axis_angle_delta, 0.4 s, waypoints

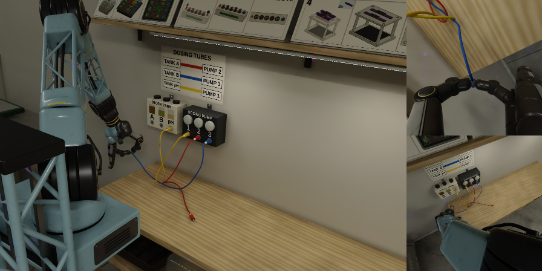R 696 411 939, 43 -11 -89, -63 67 -39, 6, tips 0 -18 159, 30 101 174, 0 12 160, -30 97 176. Base. Camera -405 -651 1632, 79 49 -37, 54 -84 5

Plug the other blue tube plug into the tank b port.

position: -0.7 -5.2 5.8; rotation: -0.20 -0.63 -0.75 27.5; gripper: 0.0; thumb: 0.0 1.7 -1.1; index: 0.0 0.6 -0.5; middle: 0.0 -2.5 -1.7; ring: 0.0 0.0 0.0
base: 0.0 0.0 0.0
